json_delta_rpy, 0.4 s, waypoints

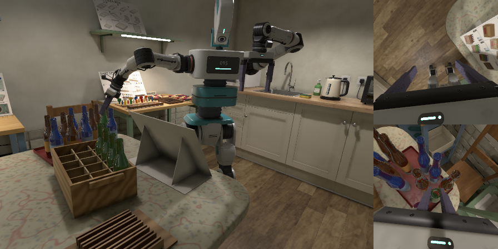R -31 -697 925, -13 -49 -86, -97 26 0, 28. L 439 37 1129, 0 0 -100, 0 -100 0, 128. Base. Camera 1362 -558 1250, -92 27 -28, 27 96 4

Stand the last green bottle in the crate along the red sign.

{"right": {"position": {"x": -0.1, "y": 0.1, "z": 16.0}, "rotation": {"roll": 0.2, "pitch": 0.0, "yaw": 0.0}, "grip": 0.14}, "left": {"position": {"x": 0.0, "y": -0.1, "z": 0.4}}, "base": {"forward": 0.5, "left": 0.0, "turn_left": 0.0}}
